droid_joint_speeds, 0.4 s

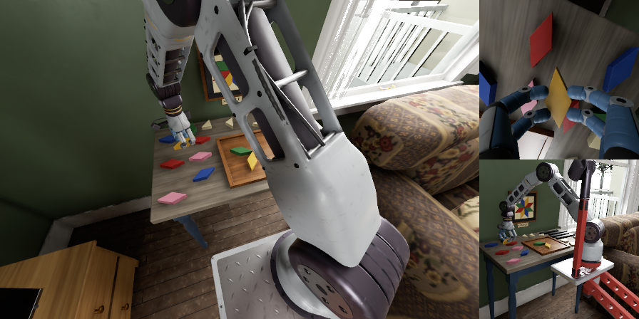R joints -24 41 94 0 45 2, 852 245 63, 0 1 -100, 93 37 1, 25, tips 19 -21 131, 18 19 131, -18 18 130, -18 -21 131. Torso joints 354. Camera 305 167 541, 62 -19 -76, -29 -96 0

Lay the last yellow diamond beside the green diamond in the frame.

[0.41, -0.23, 0.46, 0.00, -0.23, -1.13, 0.92, 0.000, 0.000, 0.000, 0.000, 0.000, 0.000, 0.000, 0.000, 0.000, 0.000, 0.000, 0.000, 0.000]
